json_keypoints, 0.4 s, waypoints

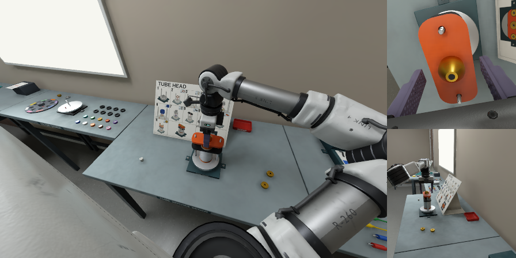R 579 156 180, 0 -1 -100, 97 24 0, 72. Base. Camera 243 40 543, 65 35 -68, 47 -88 0
{"arm": {"points": [578.7, 157.2, 299.9, 534.3, 144.4, 180.0, 623.8, 166.8, 179.9]}, "base": [0.0, 0.0, 0.000]}

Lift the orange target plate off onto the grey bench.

{"arm": {"points": [578.7, 157.3, 289.5, 534.3, 144.8, 169.5, 623.8, 167.4, 169.5]}, "base": [0.0, -0.1, 0.000]}
